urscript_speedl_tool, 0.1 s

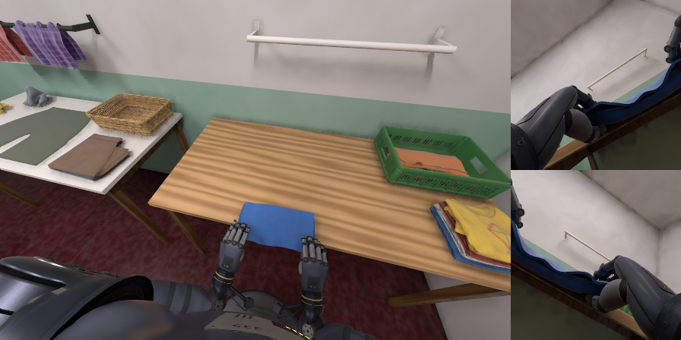R 169 607 206, 10 24 97, 3 -97 24, 22, tips 15 27 125, 21 65 125, 4 65 126, -13 64 122, -28 66 109. L -31 606 247, 35 24 90, -9 97 -22, 23, tips 15 -26 125, 21 -64 126, 4 -64 125, -13 -65 122, -28 -89 109. Base. Head 14 48. Camera 616, 0 74 67, 100 0 0

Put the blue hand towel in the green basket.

speedl(in_tool([0.009, -0.004, -0.008, 0.00, 0.00, 0.00]), a=5) # right
rq_move(237) # right
set_thumb([0.010, 0.059, -0.021]) # right
set_index([0.000, -0.033, -0.010]) # right
set_middle([0.000, -0.012, -0.010]) # right
set_ring([0.000, -0.013, 0.000]) # right
set_little([0.000, 0.000, 0.000]) # right
speedl(in_tool([0.008, -0.003, -0.013, 0.00, 0.00, 0.00]), a=5) # left
rq_move(243) # left
set_thumb([0.008, -0.009, 0.001]) # left
set_index([0.000, 0.032, 0.001]) # left
set_middle([0.000, 0.024, 0.001]) # left
set_ring([0.000, 0.036, 0.000]) # left
set_little([0.000, 0.000, 0.000]) # left
set_base([0.000, 0.000, 0.00])
set_head([0.00, 0.00])
